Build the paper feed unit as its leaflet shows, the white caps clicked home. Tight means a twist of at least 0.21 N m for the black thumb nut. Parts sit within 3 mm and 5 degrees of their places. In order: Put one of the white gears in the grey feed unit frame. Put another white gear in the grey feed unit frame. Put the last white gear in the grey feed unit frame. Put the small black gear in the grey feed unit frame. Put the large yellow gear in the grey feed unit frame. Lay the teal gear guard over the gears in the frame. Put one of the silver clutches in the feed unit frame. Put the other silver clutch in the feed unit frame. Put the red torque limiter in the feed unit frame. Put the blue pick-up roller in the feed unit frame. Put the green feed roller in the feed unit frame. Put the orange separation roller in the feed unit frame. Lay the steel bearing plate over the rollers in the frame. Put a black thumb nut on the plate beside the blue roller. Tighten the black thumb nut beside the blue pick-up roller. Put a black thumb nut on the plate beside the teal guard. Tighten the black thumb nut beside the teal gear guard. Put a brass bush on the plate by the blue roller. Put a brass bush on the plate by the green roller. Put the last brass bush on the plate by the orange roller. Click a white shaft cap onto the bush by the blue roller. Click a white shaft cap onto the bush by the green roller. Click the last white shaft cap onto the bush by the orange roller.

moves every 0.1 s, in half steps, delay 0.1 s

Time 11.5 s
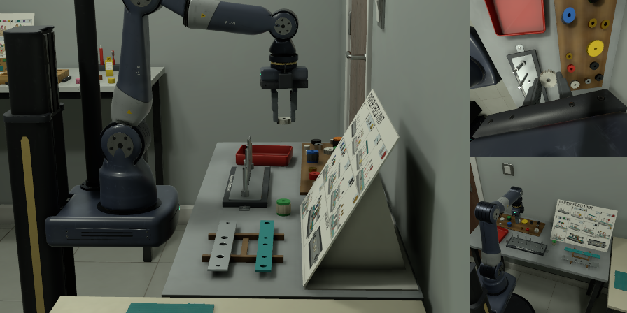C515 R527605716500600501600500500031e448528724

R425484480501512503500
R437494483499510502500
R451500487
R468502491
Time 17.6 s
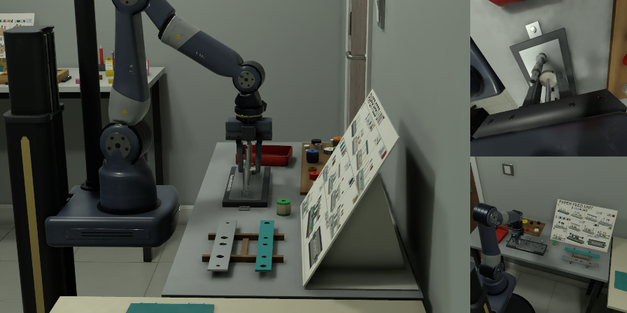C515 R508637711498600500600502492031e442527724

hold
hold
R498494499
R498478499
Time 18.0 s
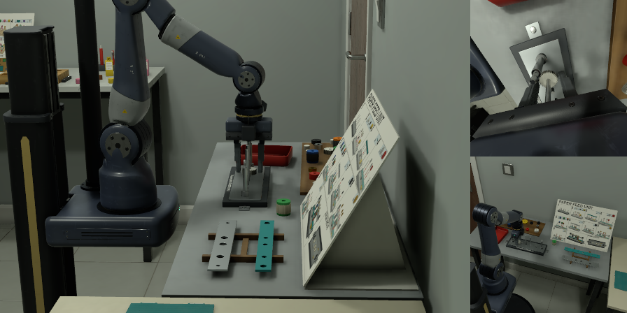C515 R508637711498600500600502492042e442527724

R500458500
R500430500
R501410498
R510404492
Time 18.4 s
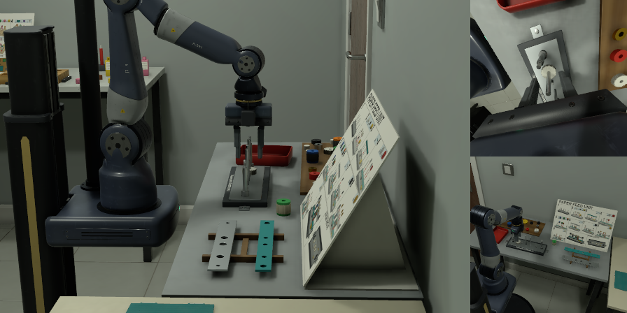C515 R508625711498600500600502492042e437527725

R528416483500498500500
R563458462500496500500
R593504446500494500500
R606538436500494500500
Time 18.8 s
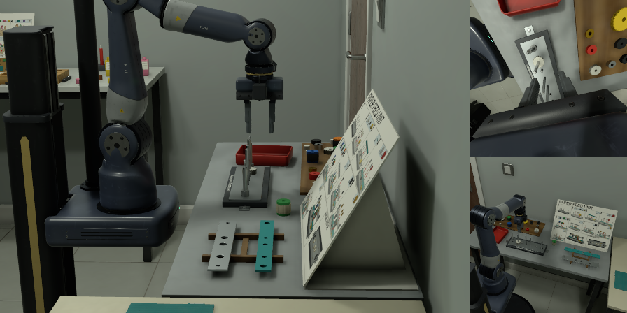C515 R517612705499600500600502494042e437527725

R603552438500494500500
R592556443500494500500
R579552452499494497500
R563544462
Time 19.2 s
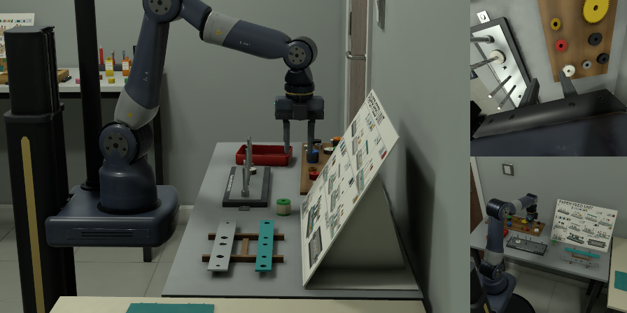C515 R539622693498600501600502498042e462532717

R550534471498498499500
R536524478498498499500
R520514487
R509506494
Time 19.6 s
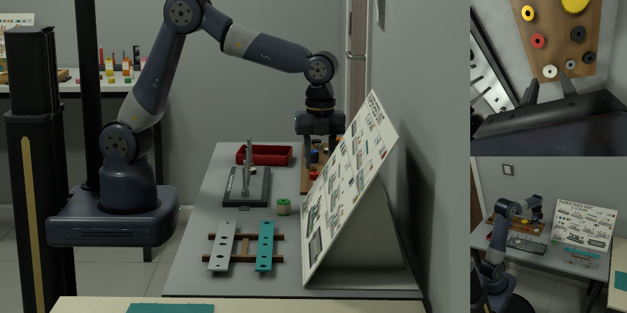C515 R548629688498600500600502500042e474538712

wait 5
R497498501
hold
R497498501
hold
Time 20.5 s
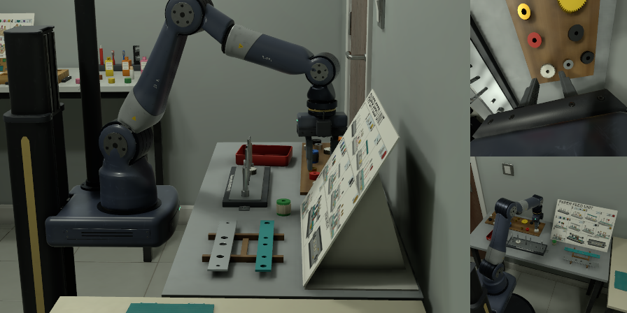C515 R549629687499600500600501500042e475539711

hold
R497512501
R496528502
R496536502
R496536502
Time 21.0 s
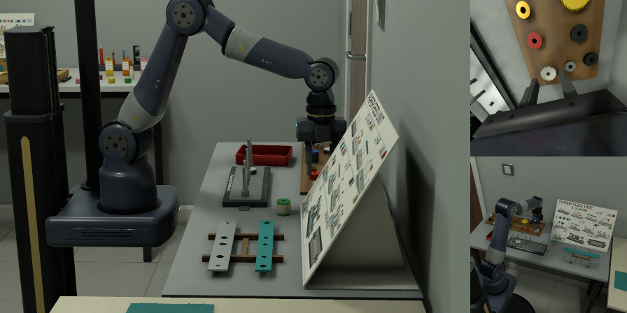C515 R549633688499600500600501500042e476539711

R497528501
R498520499
hold
hold
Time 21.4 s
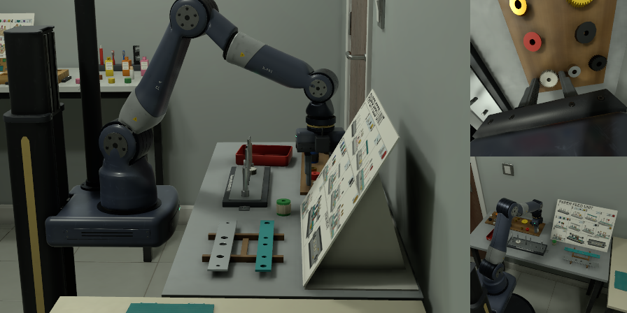C515 R548639688499600500600501500042e478541711

hold
R499498502500500500460
R499500502500500500460
R498500499500500500460
R498500499500500500467
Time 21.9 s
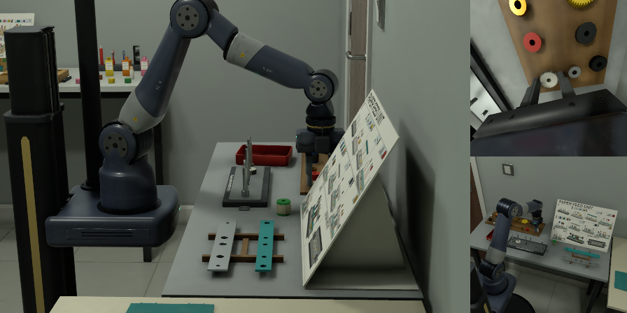C515 R549639688499600500600501500034e478541711

hold
hold
R497490501
R497474501
R494452501
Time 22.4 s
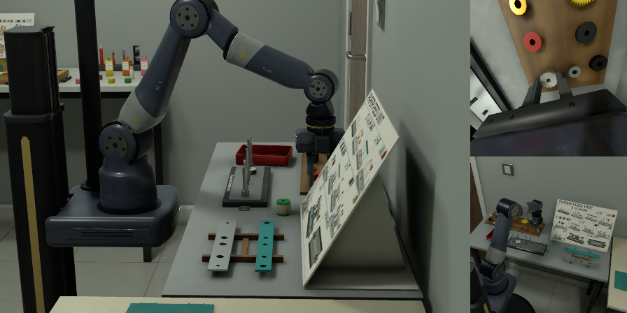C515 R548639688499600500600501500032e477541711

R487428501
R461418508500502500500
R425420516500506500500
R399430520500508500500
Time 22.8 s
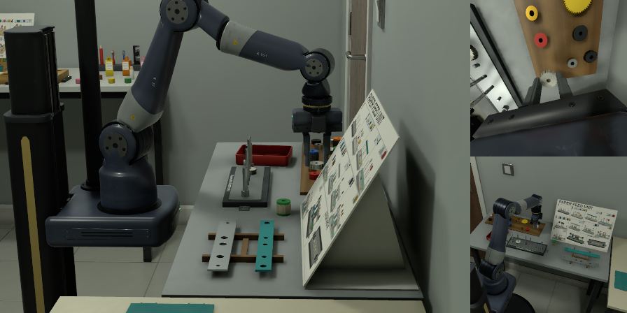C515 R545625688499600500600501500032e470536713

R389440523502508501500
R392456523501506503500
R403472520501506503500
R418486516
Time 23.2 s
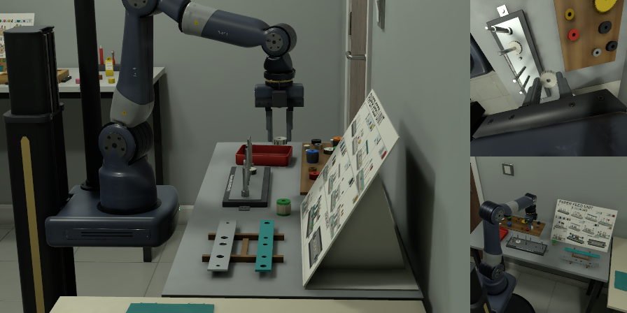C515 R523612693499600500600501494032e447528720

R434498514
R453508510500502500500
R472514506
R487512501
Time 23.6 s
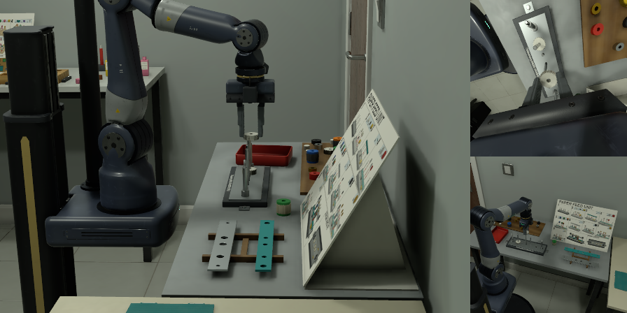C515 R508611696499600500600501492032e433527725

R496506499
hold
hold
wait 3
R503500499
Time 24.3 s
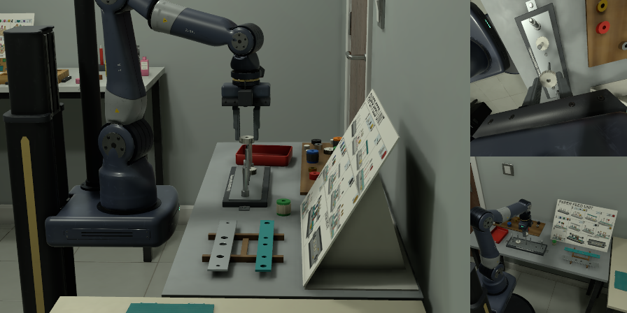C515 R506613696499600500600501492032e432527725

hold
hold
hold
R498502499
R498506499
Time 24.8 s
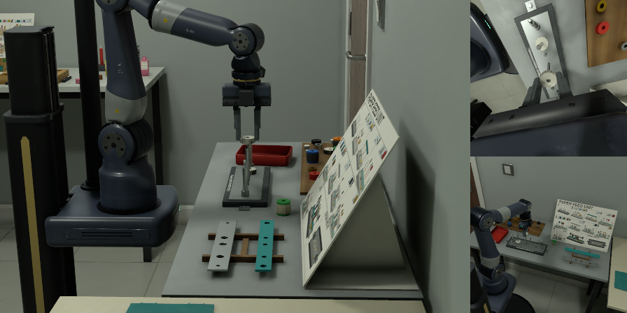C515 R507613696499600500600501492032e433527725

R500508500
R500506500
R500506500
R500506500
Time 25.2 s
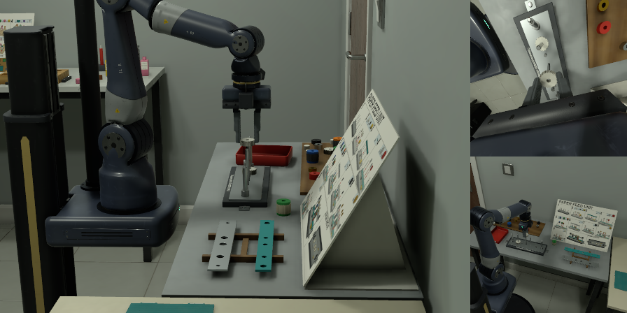C515 R507614696499600500600501492032e433527725

R500506500
R498504499
R498504499
R500506500
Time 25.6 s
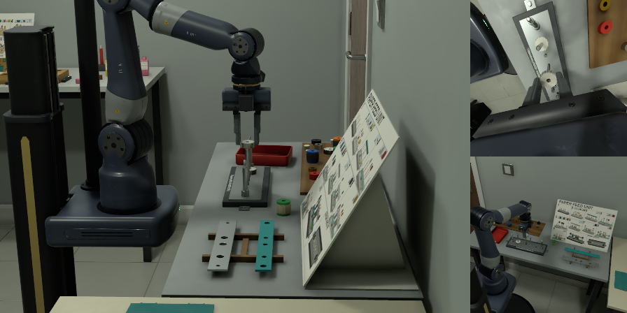C515 R507616696499600500600501492032e434527725

R500506500
hold
hold
hold
R500512500
